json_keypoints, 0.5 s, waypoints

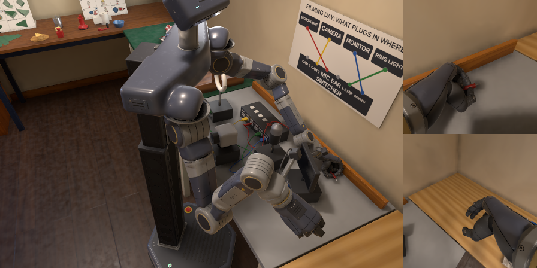R 443 -330 318, 24 35 -90, 82 -57 0, 29, tips 15 25 124, 23 69 126, 6 69 125, -10 40 66, -21 39 60. L 642 144 -2, 29 -42 -86, -87 -48 -6, 1, tips 18 -35 106, 19 -56 108, 7 -45 66, -10 -42 58, -21 -41 53. Base. Camera 277 -804 1011, -19 72 -67, 97 24 -1
{"right": {"points": [413.8, -371.8, 426.2, 422.7, -315.5, 317.8, 463.0, -343.5, 317.7], "thumb": [14.7, 24.6, 124.2], "index": [23.3, 68.5, 125.6], "middle": [6.0, 68.8, 125.3], "ring": [-10.0, 40.5, 66.3], "little": [-21.0, 39.1, 59.9]}, "left": {"points": [608.2, 193.4, 101.2, 633.4, 138.6, -3.0, 651.5, 148.6, -1.8], "thumb": [18.0, -34.5, 105.8], "index": [18.5, -56.1, 108.0], "middle": [6.8, -44.6, 65.5], "ring": [-10.1, -41.6, 58.4], "little": [-21.1, -40.7, 52.9]}, "base": [0.0, 0.0, 0.000]}

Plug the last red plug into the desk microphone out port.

{"right": {"points": [414.0, -371.8, 426.1, 422.9, -315.5, 317.7, 463.2, -343.6, 317.6], "thumb": [14.7, 24.7, 123.9], "little": [-20.6, 39.1, 60.1]}, "left": {"points": [607.0, 192.3, 110.8, 632.3, 137.5, 6.6, 650.1, 147.4, 7.7], "thumb": [18.0, -38.5, 104.8], "index": [18.9, -52.2, 106.5], "middle": [6.8, -44.6, 64.5], "ring": [-10.4, -42.0, 58.2], "little": [-21.1, -41.7, 51.9]}, "base": [0.1, 0.0, 0.000]}
